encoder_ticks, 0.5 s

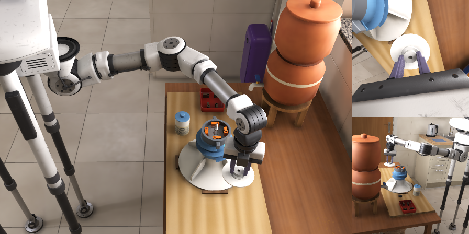R joints 5 101 94 73 79 90 -139, 699 -413 193, -1 0 -100, 88 -47 0, 30. Torso joints 627. Camera 326 -967 1078, 20 67 -72, 96 -29 1
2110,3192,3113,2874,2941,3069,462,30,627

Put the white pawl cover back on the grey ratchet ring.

1907,3265,3011,3053,2879,3141,477,20,627
